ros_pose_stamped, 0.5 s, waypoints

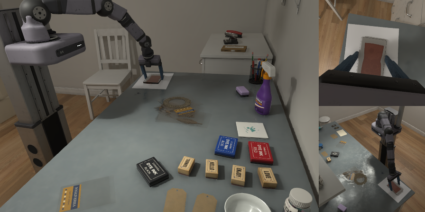R 324 559 19, 0 38 -92, 100 1 0, 103. Camera 801 -756 530, -29 84 -46, 95 30 -6
pose: {position: {x: 0.3237, y: 0.5586, z: 0.0188}, orientation: {x: -0.690, y: -0.698, z: -0.138, w: 0.137}}
gripper: {position: 0.1026}

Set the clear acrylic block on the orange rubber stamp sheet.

pose: {position: {x: 0.3241, y: 0.5585, z: 0.0192}, orientation: {x: -0.694, y: -0.693, z: -0.140, w: 0.138}}
gripper: {position: 0.1197}
